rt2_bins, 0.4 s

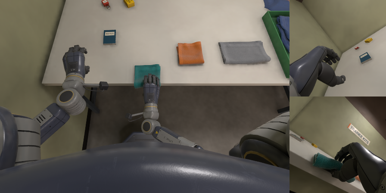R 424 -13 33, 85 0 -53, 53 0 85, 31, tips 15 23 124, 21 68 125, 4 70 125, -12 69 122, -28 71 109. L 453 253 172, 63 11 -77, -75 -13 -64, 49, tips 14 -15 125, 21 -79 126, 4 -79 126, -13 -80 122, -28 -82 109. Base. Head 0 69. Camera 87 1 684, 36 0 -93, 0 -100 0

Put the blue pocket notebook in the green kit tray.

0 126 128 125 128 128 128 205 128 132 128 128 124 128 128 123 128 128 124 128 128 125 128 128 128 128 128 128 128 123 128 128 128 128 128 128 128 128 128 128 128 128 128 128 128 128 128 128 128 128
